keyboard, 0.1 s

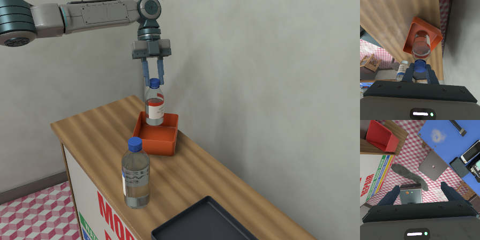R -61 448 -188, 0 100 0, -23 0 -97, 110. L -53 468 845, 15 86 -48, 96 0 29, 31. Camera 667, 3 58 81, 100 -5 0

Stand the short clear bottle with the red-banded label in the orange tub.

L> f8 x31
